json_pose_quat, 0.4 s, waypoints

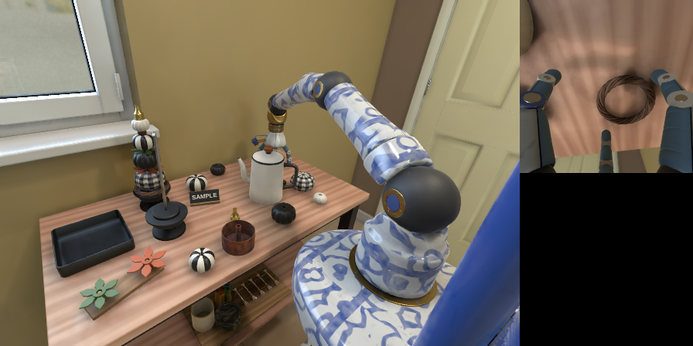R 651 -207 792, 0 1 -100, 76 -65 0, 140, tips 0 -78 147, 68 39 146, -68 39 146. Base. Camera -49 442 1258, 68 -56 -47, -62 -78 4
{"arm": {"position": [0.651, -0.207, 0.792], "rotation": [0.003, -0.908, -0.420, -0.003], "gripper": 0.140, "thumb": [0.000, -0.078, 0.147], "index": [0.068, 0.039, 0.146], "middle": [-0.068, 0.039, 0.146]}, "base": [0.000, 0.000, 0.000]}

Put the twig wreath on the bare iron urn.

{"arm": {"position": [0.651, -0.207, 0.771], "rotation": [0.002, -0.907, -0.420, -0.004]}}
